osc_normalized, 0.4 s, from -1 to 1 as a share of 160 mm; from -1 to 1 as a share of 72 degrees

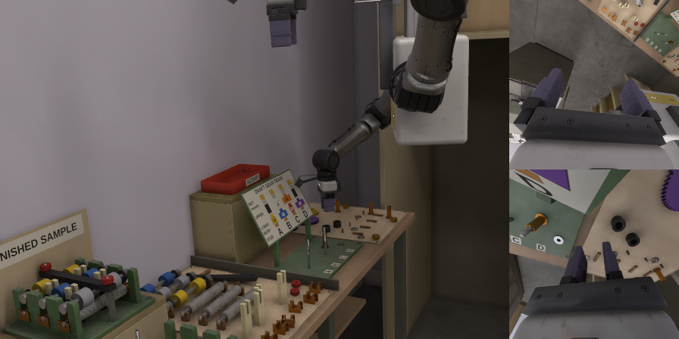R 305 -343 114, 0 0 -100, 26 -96 0, 28. L 327 461 729, 0 0 -100, 0 -100 0, 94. Base. Camera 173 1678 756, 18 -95 -23, -98 -17 -7

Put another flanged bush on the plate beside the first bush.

[-0.039, -0.563, -0.037, 0.000, 0.000, 0.000, 0.40, 0.000, 0.000, 0.000, 0.000, 0.000, 0.000, -1.00, 0.000, 0.000, 0.000]
